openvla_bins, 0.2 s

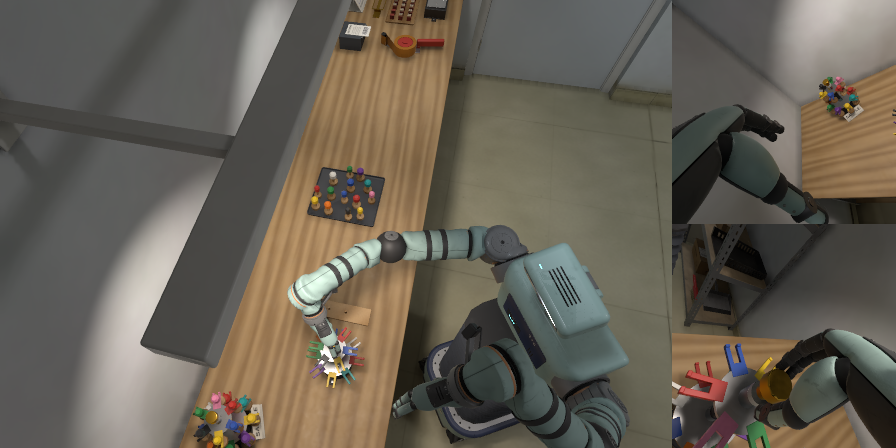R -13 332 1238, 7 50 86, 43 77 -48, 39, tips 13 13 105, 18 65 105, 4 65 105. L 157 318 798, 6 49 87, 95 -29 10, 81, tips 13 10 103, 18 -89 104, 3 -90 105. Base. Camera 1498, -6 -49 -87

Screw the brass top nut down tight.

128 128 128 127 126 126 124 128 128 128 128 128 128 128 128 128 128 129 128 128 128 128 255 128 128 128 128 128 128 128 128 128 128 128 128
